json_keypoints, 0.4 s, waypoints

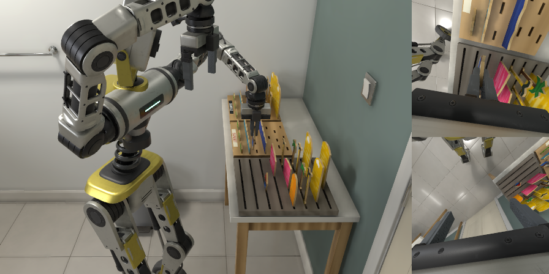R 279 1 558, 0 0 -100, 0 100 0, 110. L 285 413 163, 0 0 -100, 88 47 0, 5. Base. Camera 711 -759 927, -41 74 -54, 88 48 -1
{"right": {"points": [279.1, 0.6, 678.1, 279.0, -64.3, 558.0, 279.0, 65.7, 558.1]}, "left": {"points": [284.2, 412.7, 283.1, 295.7, 418.6, 163.1, 273.4, 406.6, 163.1]}, "base": [0.0, 0.0, 0.000]}

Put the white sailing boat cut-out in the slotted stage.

{"right": {"points": [279.1, 0.8, 678.1, 279.1, -64.2, 558.0, 279.0, 65.8, 558.1]}, "left": {"points": [231.0, 553.3, 264.6, 239.6, 558.6, 144.6, 222.0, 549.0, 144.6]}}
